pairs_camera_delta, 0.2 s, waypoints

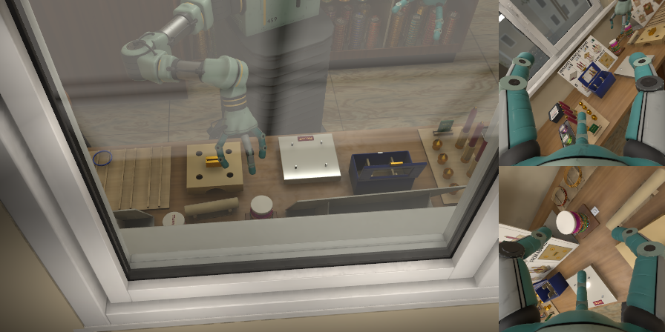R -8 -11 1418, 17 91 37, -25 -32 91, 100, tips 0 -58 147, 50 29 147, -50 29 147. L 495 -433 1536, -47 74 -48, -86 -27 43, 142, tips 0 82 147, 71 -41 147, -71 -41 147. Base. Camera 1294, -2 -62 -78

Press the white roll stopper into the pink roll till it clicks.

R: position x=-8 y=-15 z=+13 rotation rx=+0.4 ry=-0.1 rz=+0.0 grip=+1 thumb thumb_x=+0 thumb_y=+0 thumb_z=+0 index index_x=+0 index_y=+1 index_z=+0 middle middle_x=+0 middle_y=+0 middle_z=+0 | L: position x=+0 y=+0 z=+0 rotation rx=+0.0 ry=-0.1 rz=+0.0 | base forward=+0 left=+0 turn_left=+0.0
